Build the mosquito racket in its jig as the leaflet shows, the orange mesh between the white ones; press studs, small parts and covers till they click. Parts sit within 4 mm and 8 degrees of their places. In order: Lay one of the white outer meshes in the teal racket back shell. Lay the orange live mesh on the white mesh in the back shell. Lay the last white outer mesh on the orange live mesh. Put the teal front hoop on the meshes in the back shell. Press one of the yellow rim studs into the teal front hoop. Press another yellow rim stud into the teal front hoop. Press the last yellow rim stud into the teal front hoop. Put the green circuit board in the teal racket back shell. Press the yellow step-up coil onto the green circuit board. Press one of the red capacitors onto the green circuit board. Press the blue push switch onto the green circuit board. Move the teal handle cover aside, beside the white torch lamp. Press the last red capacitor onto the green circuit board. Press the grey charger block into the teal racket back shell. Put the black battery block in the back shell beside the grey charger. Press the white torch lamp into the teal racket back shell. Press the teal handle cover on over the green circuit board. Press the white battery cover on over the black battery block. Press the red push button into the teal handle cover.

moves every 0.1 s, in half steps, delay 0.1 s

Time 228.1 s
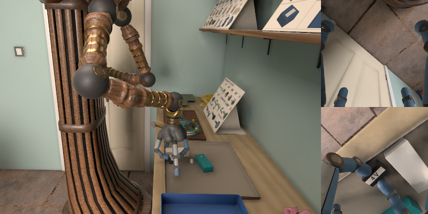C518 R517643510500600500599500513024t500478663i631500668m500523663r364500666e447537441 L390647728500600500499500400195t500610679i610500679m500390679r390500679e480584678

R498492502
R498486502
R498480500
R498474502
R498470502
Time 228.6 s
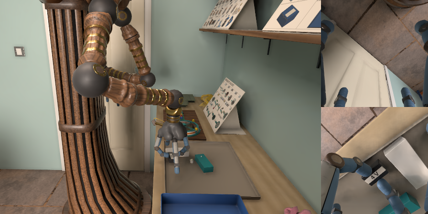C518 R517639510500600500599500513023t500479663i627500671m499522663r364500666e447535440 L390647728500600500499500400195t500610679i610500679m500390679r390500679e480584678

R498480500
hold
hold
R500468504
R500440514i498500501m501495497r501500501
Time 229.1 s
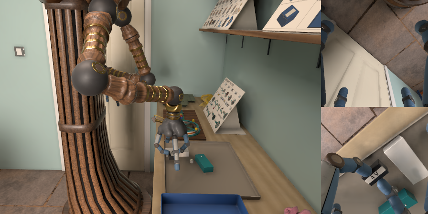C518 R516636510500600500599500513023t500479663i627500671m499522663r364500666e447534439 L390647728500600500499500400195t500610679i610500679m500390679r390500679e480584678

R505438545498502500500r502500501
R509454580i498500502e562520519
R513474600498502500500i498500501
R514490606498502500500
R512498610498502500500
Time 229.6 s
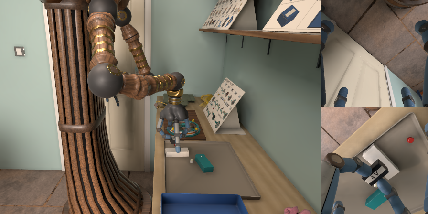C518 R519623528500600499599500511023t500479663i624500673m500522663r372500671e458536442 L390647728500600500499500400195t500610679i610500679m500390679r390500679e480584678

R512498610498504500500
R512498608
R512500608498502500500
R512500608498502498500
R514498606498502498500
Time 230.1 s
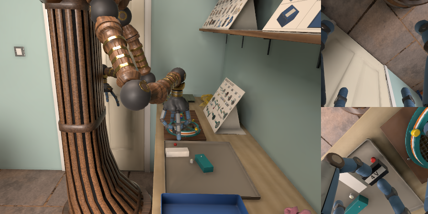C518 R523623557499600497600501508023t500479663i624500673m500522663r372500672e479553462 L390647728500600500499500400195t500610679i610500679m500390679r390500679e480584678

R512498606498502498500e562540592
R512498608500502498500e558534595
R514498606500502498500e551532598
R512498606500504498500e547528602
R512500606500504498500e545520602
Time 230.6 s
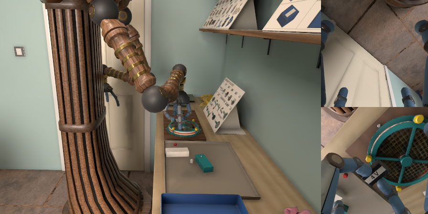C518 R527623587499600495600501506023t500479663i624500673m500522663r372500672e496564489 L390647728500600500499500400195t500610679i610500679m500390679r390500679e480584678

R512498606500502498500e543512601
R512498604500502498500e541504599
R513498602e537498597
R515498600500502496500e542488593
R515498602e560464589
